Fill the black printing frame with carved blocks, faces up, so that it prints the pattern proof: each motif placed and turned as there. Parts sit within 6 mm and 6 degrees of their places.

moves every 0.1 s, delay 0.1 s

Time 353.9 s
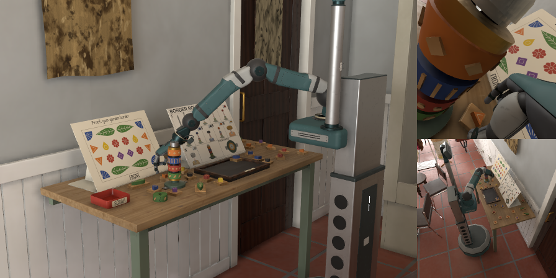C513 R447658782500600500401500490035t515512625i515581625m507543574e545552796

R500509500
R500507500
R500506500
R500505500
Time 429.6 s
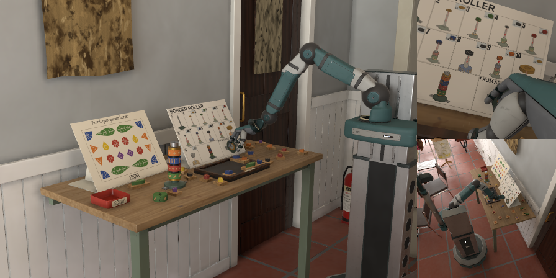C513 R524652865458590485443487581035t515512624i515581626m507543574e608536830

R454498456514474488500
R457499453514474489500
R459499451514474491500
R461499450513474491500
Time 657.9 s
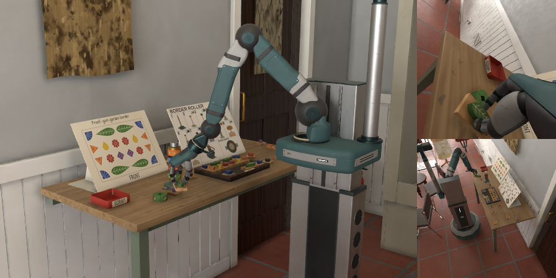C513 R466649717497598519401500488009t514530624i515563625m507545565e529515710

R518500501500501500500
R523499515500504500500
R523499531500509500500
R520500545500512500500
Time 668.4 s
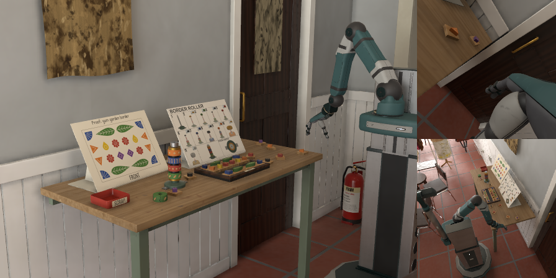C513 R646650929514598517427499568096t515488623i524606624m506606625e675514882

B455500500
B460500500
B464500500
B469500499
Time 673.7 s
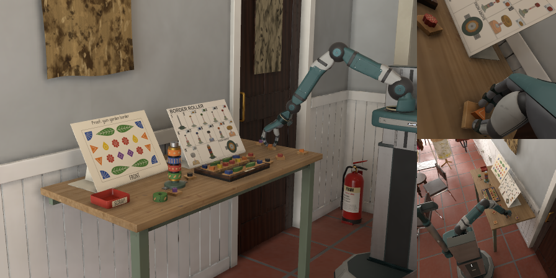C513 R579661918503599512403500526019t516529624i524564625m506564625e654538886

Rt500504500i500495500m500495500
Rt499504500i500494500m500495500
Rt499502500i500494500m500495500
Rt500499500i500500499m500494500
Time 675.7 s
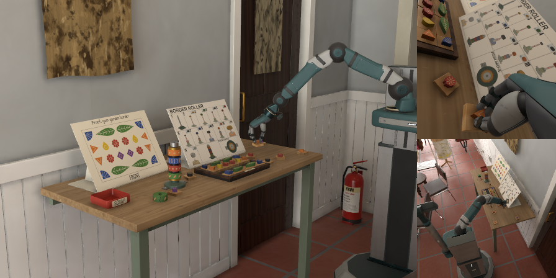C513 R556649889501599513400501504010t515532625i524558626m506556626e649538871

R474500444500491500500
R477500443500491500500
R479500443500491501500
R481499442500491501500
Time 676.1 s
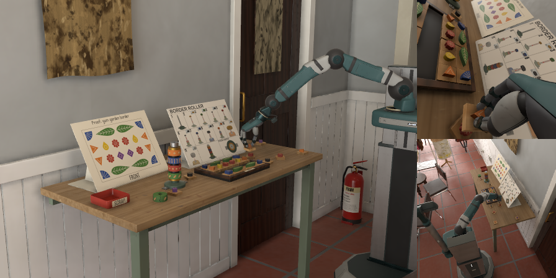C513 R544649865500599513401501490010t515532625i524558626m506556626e644545861

R483499442500492500500
R486500445500492500500
R489501451500493501500
R493500462499495501500
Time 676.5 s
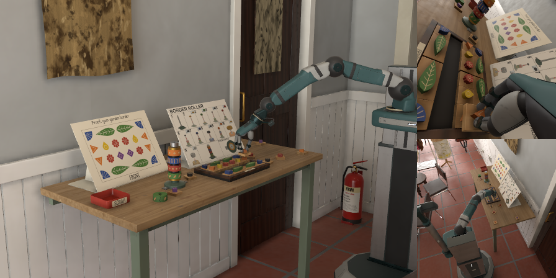C513 R535649838498599512403501475010t515532625i524558626m506556626e641555848

R496499474499497501500
R498499486500498500500
R500500495500499500500
hold
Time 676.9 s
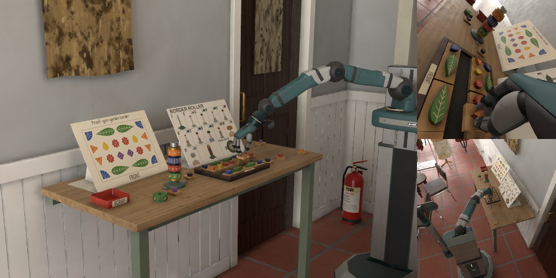C513 R533649829497599512404500471010t515532625i524558626m506556626e641558845

hold
R500500500
B508500500
B522500501
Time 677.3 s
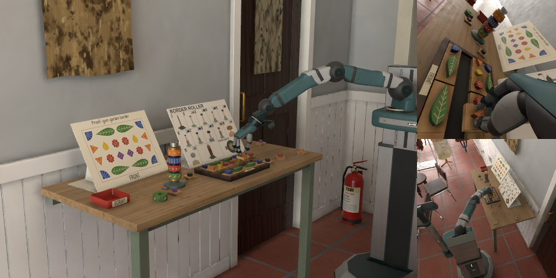C513 R533649829496599512404500471010t515532625i524558626m506556626e640558844

B537500502
B548500503
B554500504
B554500504
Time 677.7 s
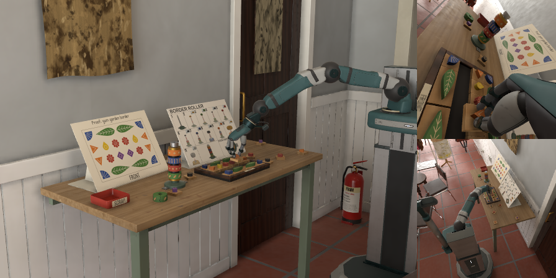C513 R524649817496599512404500471010t515532625i524558626m506556626e631558834

B550500504
B542500504
B529500503
B514500501
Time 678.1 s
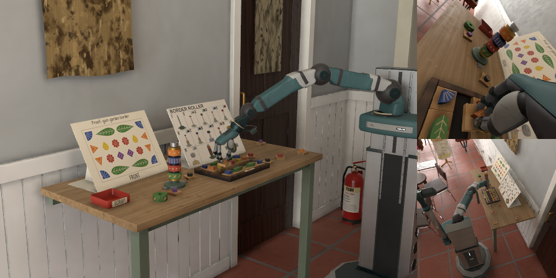C513 R508649797496599512405500470010t515532625i524558626m506556626e615558814

hold
hold
hold
hold
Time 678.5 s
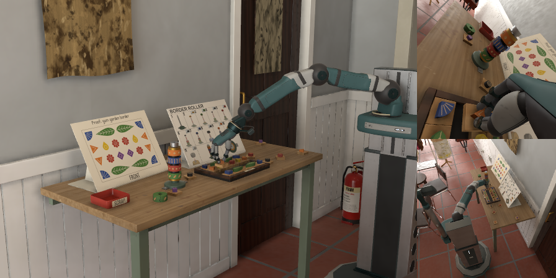C513 R508649796496599512405500469010t515532625i524558626m506556626e614558814

R499505498498503499500
R499509498496505498500
R499512498497504498500
R499513498498502499500
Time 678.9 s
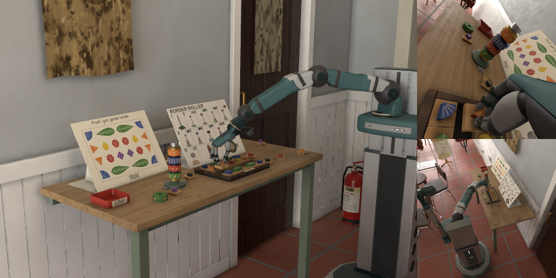C513 R507652795499600509403501474010t515532625i524558626m506556626e613561813

R500511499
R500509499
R500507498
R500505497
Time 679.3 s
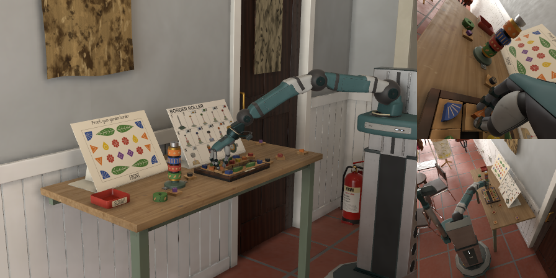C513 R507656795499600508403501475010t515532625i524558626m506556626e613565813

R500504497
R500503498
R500502499
hold
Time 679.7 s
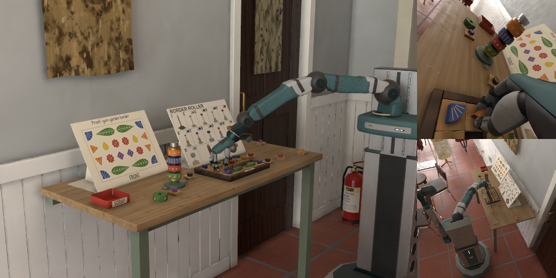C513 R507658794499600507403501475009t514532625i524557626m506556626e613566813

R500501499
hold
Rt502504499i500497499m500499500
Rt501501500i500499500m500499500
Rt500499500i500501500m500501500
Rt500497500i500504500m500504500
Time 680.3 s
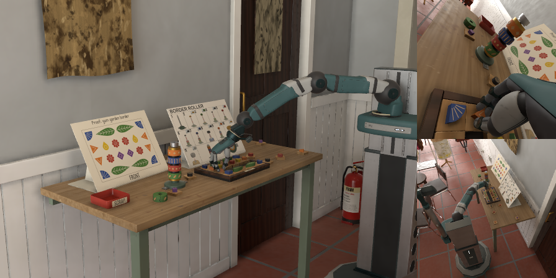C513 R507658794499600507403501475010t514531625i524557626m506556626e613566813

Rt500495500i500506500m500506500
Ri500509500m500509500
Rt501499499i499508499m500508499
R500500501t501502500m500503500
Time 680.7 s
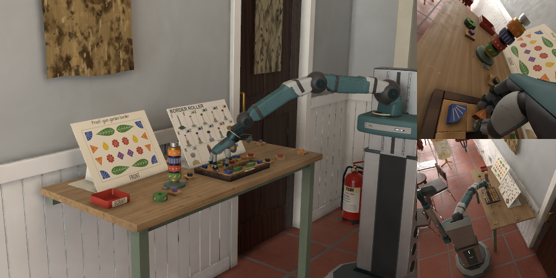C513 R507658793499600507403501475022t514527625i524564626m506563626e613566813

R500498501i500500499
R500491501i500498500m500498500
R502484502499501500500t500501500
R514483510497505500500i500498501
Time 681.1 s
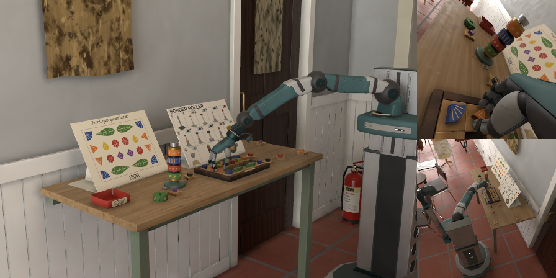C513 R507656794499600507403501475021t515529625i524566625m506565625e613563813

R528485518495510500500i500499500
R540489525492513499500
R547495529491515499500
R550499529491516499500
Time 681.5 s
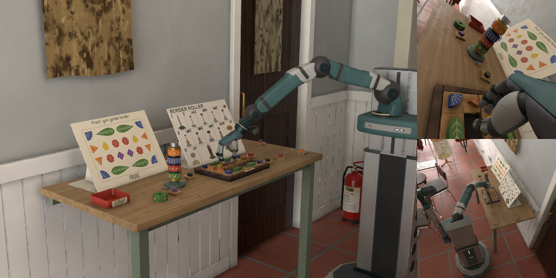C513 R518650800499600500401499488020t515529625i524564625m506564625e618547816

R550500528491516499500
R546500525491515500500
R541501522492513500500
R531501516494510499500
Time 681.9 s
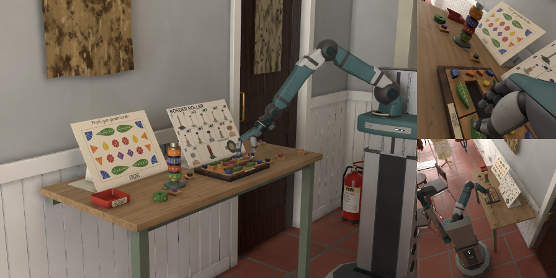C513 R539650811497599486401498512020t515529625i524564625m506564625e626531822

R521501511496507499500
R510501506
R503501502
R500500500
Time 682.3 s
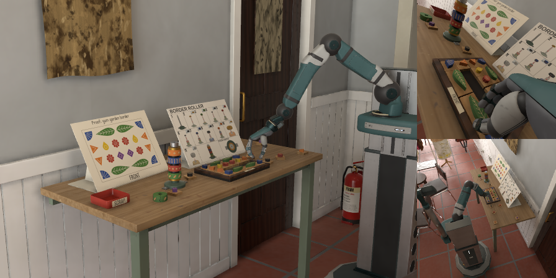C513 R549650816495598481403499523020t515529625i524564625m506564625e629526824

hold
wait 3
R499500499
hold
hold
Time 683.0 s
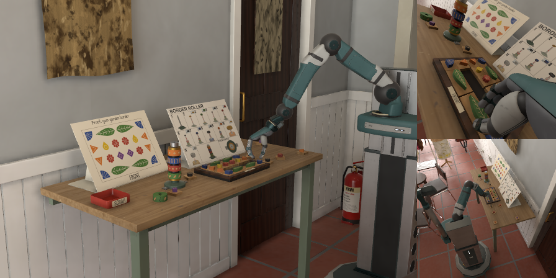C513 R549650815495598481403500523020t515529625i524564625m506564625e629526824

hold
B498500500
B491500500
B481500500
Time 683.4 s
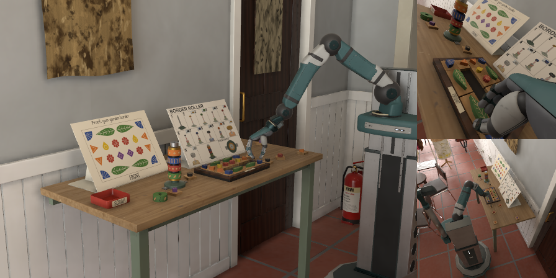C513 R549650816495598481403500523020t515529625i524564625m506564625e629526824

B472500499
B463500498
B455500498
B447500498
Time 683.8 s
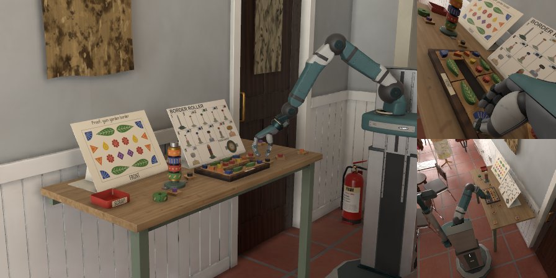C513 R558650826495598481403500523020t515529625i524564625m506564625e637526833

B441500498
B437500498
B434500498
B433500498
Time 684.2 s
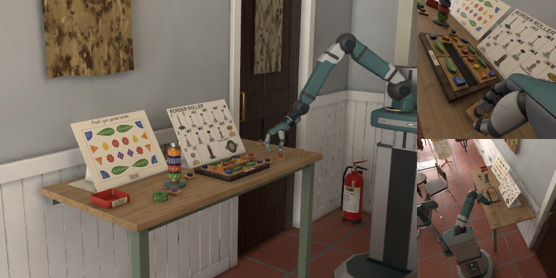C513 R578650850495598481403500523020t515529625i524564625m506564625e659526858

B433500497
B434500497
B436500498
B441500498
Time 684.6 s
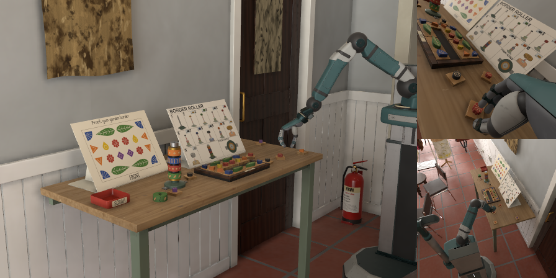C513 R598650872495598481403500524020t515529625i524564625m506564625e678526880

B446500498
B453500498
B461500499
B470500499
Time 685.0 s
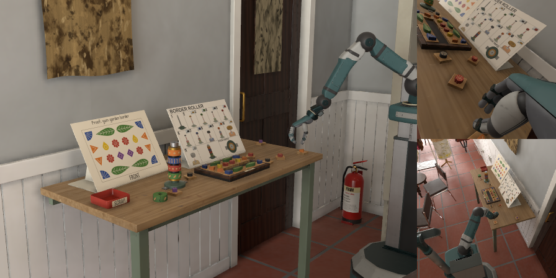C513 R611650887495598481403500525020t515529625i524564625m506564625e690526892

B479500500
B489500500
hold
hold
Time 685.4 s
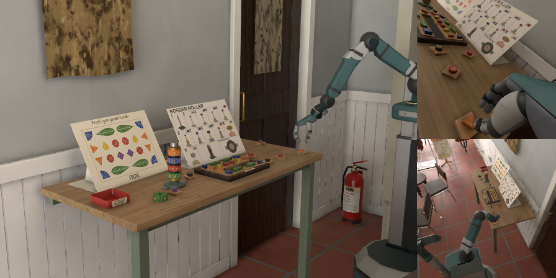C513 R616650893495598481403500525020t515529625i524564625m506564625e696526900

hold
hold
hold
hold
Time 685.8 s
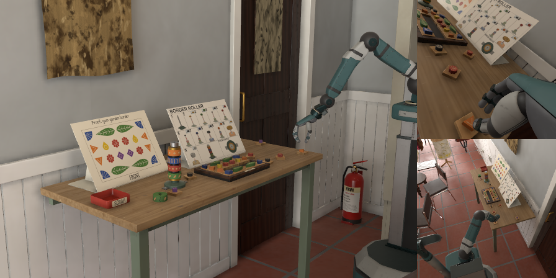C513 R616650893495598481403500525020t515529625i524564625m506564625e696526900

R500507497t500496500i500504500m500504500
R501514495
R501517495500499500500
R500516497
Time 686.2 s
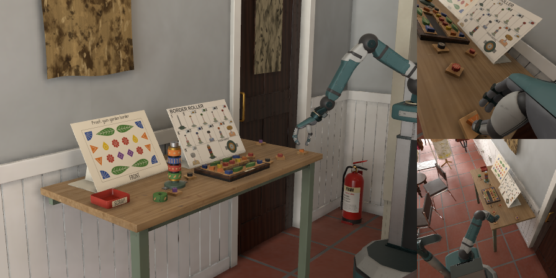C513 R616654892495598480403500524026t515526625i524568625m506567625e695528899

R500514499
R500511499
R500508500
R500506500
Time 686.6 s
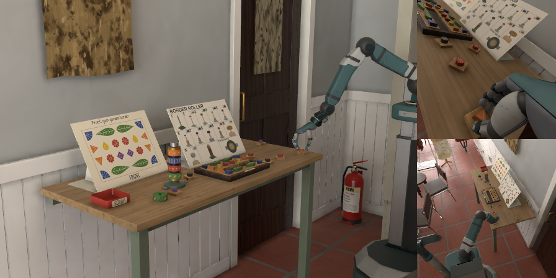C513 R616660891495598480403500524028t515525625i524568625m506568625e692532899

R500504500
hold
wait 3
R501500501m500501501
hold
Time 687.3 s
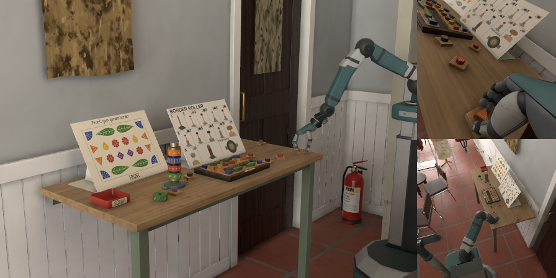C513 R616661891495598481403500524027t515525625i524568625m506568625e691534899

hold
R500501500m500501500
hold
hold
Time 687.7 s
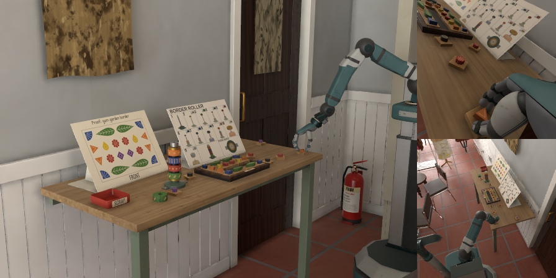C513 R616661891495598481403500524028t515525625i524568625m507568625e691533899

Rt500506499i500496500m500496500
Rt500506500
Ri500496500m500495500
Rt500504500i500496500m500495500
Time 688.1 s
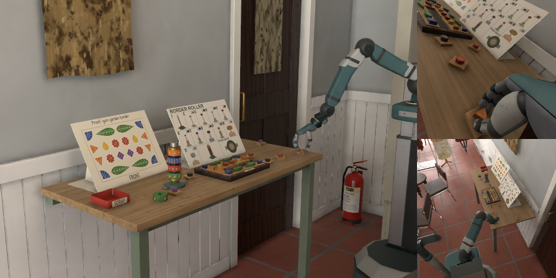C513 R616661891495598481403500524019t515531625i524564625m507565625e691534899

Rt500505500i500496500m500495500
Rt500505500i500496500m500495500
Rt501500500i500495500m500501500
Rt500499499i500495500m500501500
